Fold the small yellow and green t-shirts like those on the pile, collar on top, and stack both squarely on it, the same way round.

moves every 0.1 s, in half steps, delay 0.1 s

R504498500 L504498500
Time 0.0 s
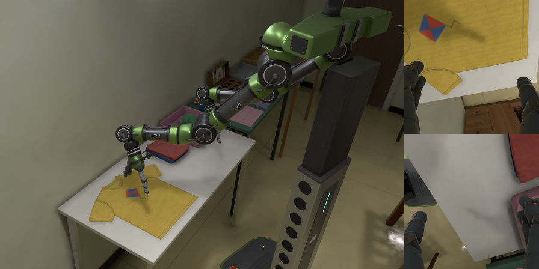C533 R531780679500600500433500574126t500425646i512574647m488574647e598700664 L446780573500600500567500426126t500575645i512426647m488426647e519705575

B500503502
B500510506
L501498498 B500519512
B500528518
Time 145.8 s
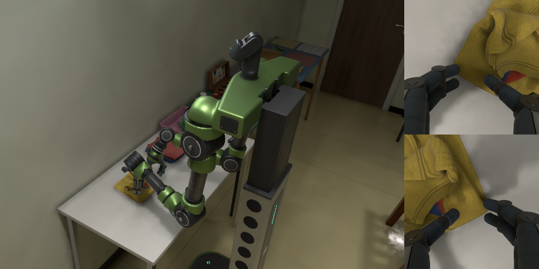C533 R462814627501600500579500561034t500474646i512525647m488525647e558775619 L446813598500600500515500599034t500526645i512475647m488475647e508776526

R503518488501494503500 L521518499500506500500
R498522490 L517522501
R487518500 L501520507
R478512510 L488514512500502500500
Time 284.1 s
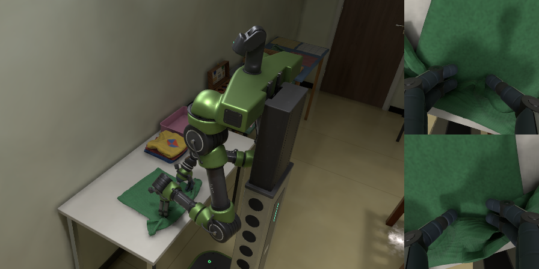C533 R500824609500600500577500564039t500471645i512528647m488527646e599767617 L480824575500600500518500598039t500529645i512472646m488472646e540765500

hold
L501500498
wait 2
R504500497 L505500498
R509500495 L509500495
R515498492 L515500492
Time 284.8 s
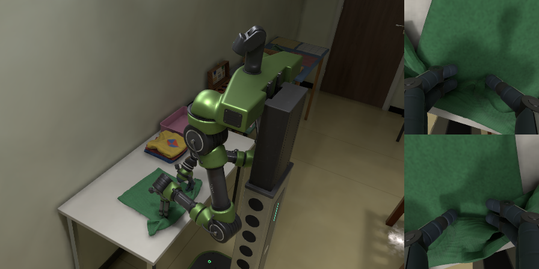C533 R500824609500600500577500564039t500471645i512528647m488527646e600767617 L480824575500600500518500598039t500529645i512472646m488472646e540765499

R518498489 L518500489
R525498485 L524498487
R527500484 L527498484
R530500483 L530500483
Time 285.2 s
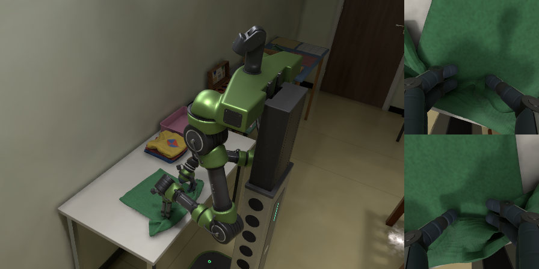C533 R503824607500600500577500564039t500471645i512528647m488527646e602766618 L483824574500600500518500598039t500529645i512472646m488472646e542764497

R528500482 L530500483
R528498482 L531500481
R530500483 L528500482
R530500483 L531500481
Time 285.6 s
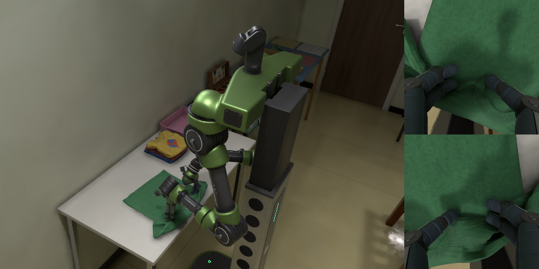C533 R508824604500600500577500564039t500471645i512528647m488527646e607764620 L488824571500600500518500598039t500529645i512472646m488472646e545761492

R531500481 L530498483
R531498481499502502500 L531498481
R531498481 L530500483
R530500483 L531500481
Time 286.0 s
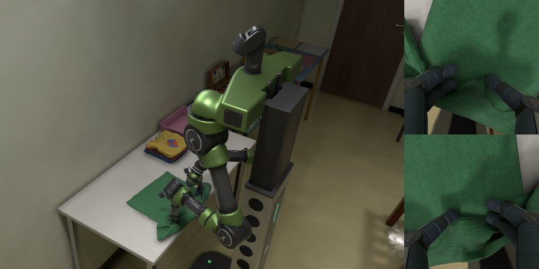C533 R513824601500600500577500564039t500471645i512528647m488527646e611762623 L493824568500600500518500598039t500529645i512472646m488472646e548758487

R528500482 L530500483
R527500484 L527500484
R525500485 L524500487
R518500489 L519500487501500498500
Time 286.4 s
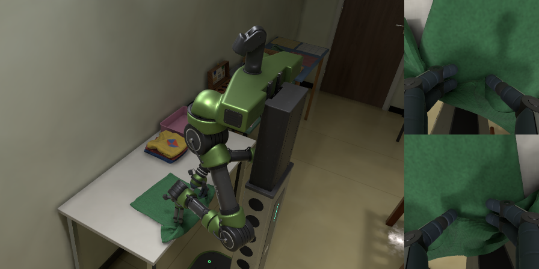C533 R517824598499600500577500563039t500471645i512528647m488527646e615760627 L498824565499600500518500598039t500529645i512472646m488472646e549755482

R513500491 L515500492
hold
R504500497
hold
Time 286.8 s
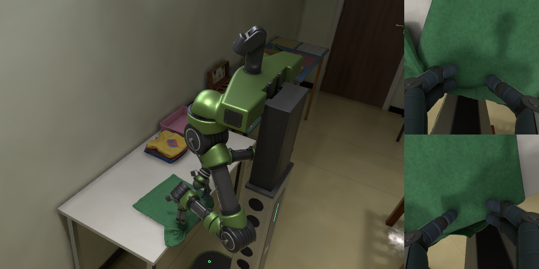C533 R520824597499600500577501563039t500471645i512528647m488527646e617759630 L501824563500600500518500598039t500529645i512472646m488472646e550753479

hold
hold
hold
hold
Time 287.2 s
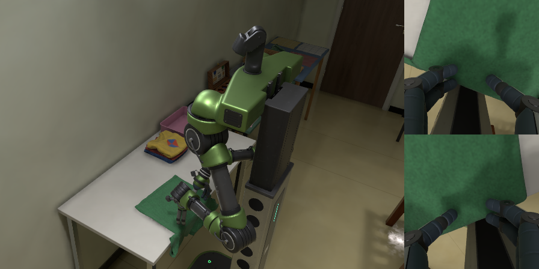C533 R520824597499600500577501563039t500471645i512528647m488527646e617759630 L501824563500600500518500598039t500529645i512472646m488472646e550753479

L497500501
hold
hold
L500500500
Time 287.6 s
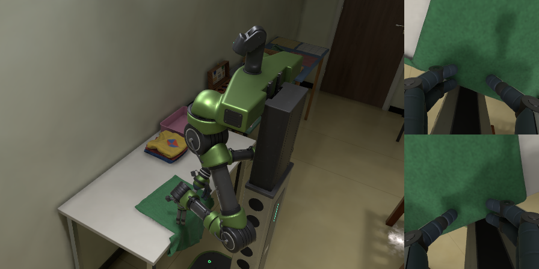C533 R520824597499600500577501563039t500471645i512528647m488527646e617759630 L501824563500600500518500598039t500529645i512472646m488472646e550754479

hold
hold
hold
hold
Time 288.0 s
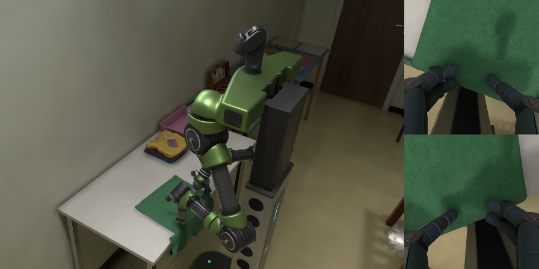C533 R520824597499600500577501563039t500471645i512528647m488527646e617759630 L501824563500600500518500598039t500529645i512472646m488472646e550754479

hold
R496504503
R493506506
R490508507501498498500
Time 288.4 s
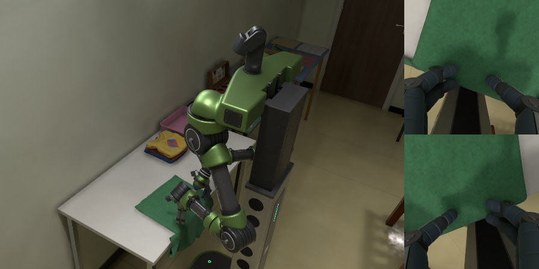C533 R520824597499600500577501563039t500471645i512528647m488527646e617759630 L501824563500600500518500598039t500529645i512472646m488472646e550754479

R490508507
R494506504
R496504503
Rm500501500
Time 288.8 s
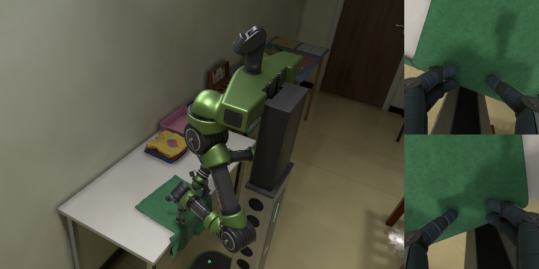C533 R519825598500600500577500564039t500471645i512528647m488527646e616760628 L501824563500600500518500598039t500529645i512472646m488472646e550754479

hold
hold
Rm500501501
hold
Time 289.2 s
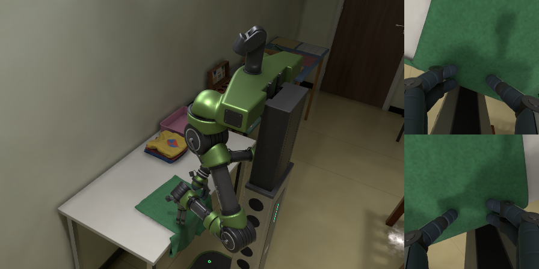C533 R519825598500600500577500564039t500471645i512528647m488528646e615760628 L501824563500600500518500598039t500529645i512472646m488472646e550754479

hold
hold
hold
hold
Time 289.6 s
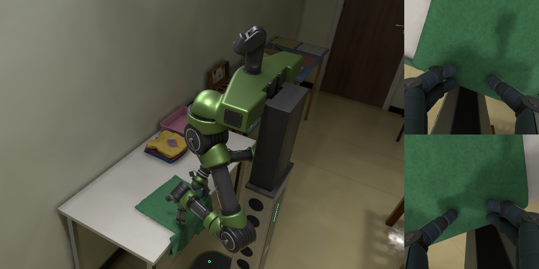C533 R519825598500600500577500564039t500471645i512528647m488528647e615760628 L501824563500600500518500598039t500529645i512472646m488472646e550754479

hold
hold
hold
Rt500499501 L496492503
Rm500501500 L492482503
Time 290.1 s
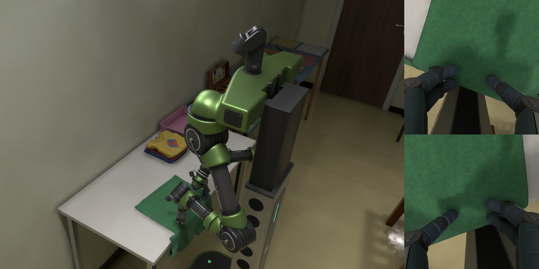C533 R519825598500600500577500564039t500471645i512528647m488528647e615760628 L501824563500600500518500598039t500529645i512472646m488472646e550754479

L483470508
L474464512
L458470520
L443480527
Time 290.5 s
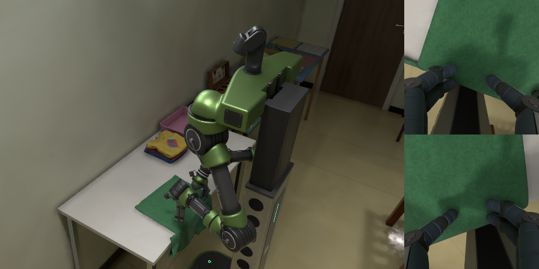C533 R519825598500600500577500564039t500471646i512528647m488528647e615760628 L498820564500600500518500598039t500529645i512472646m488472646e550755481

L434490529
Rt500498500 L428496531
Ri500501500 L428496531
L428498532
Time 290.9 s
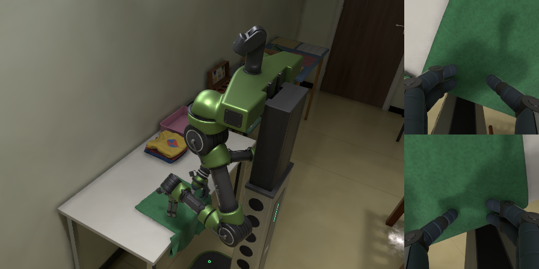C533 R519825598500600500577500564039t500471646i512528647m488528647e615760628 L488818569500600500518500598039t500529645i512472646m488472646e548760492

L428496531499502502500
Rt500499500 L427498530
L427498530
L427498530
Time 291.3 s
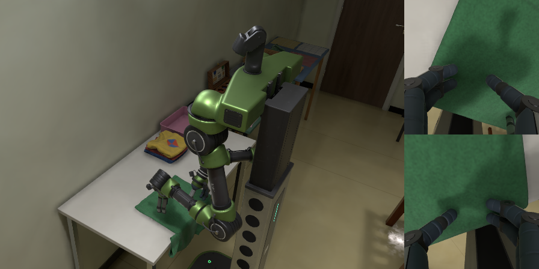C533 R519825598500600500577500564040t500471646i512528646m488528647e615760628 L476817574500600500518500598039t500529645i512472646m488472646e540766503

L427498530
L429500529
Ri500500501 L432506528
L437514526
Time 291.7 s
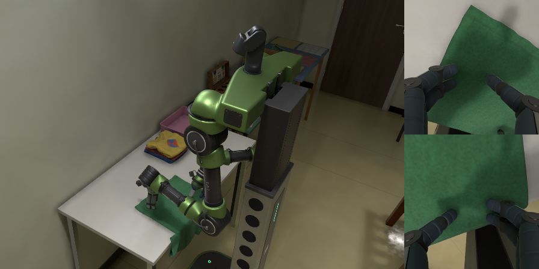C533 R519825598500600500577500564040t500471645i512528646m488528647e615760628 L464817579500600500519500598039t500529645i512472646m488472646e530770512

L449528520500502500500
L462538515500504500500
L476540509500506500500
L484532506
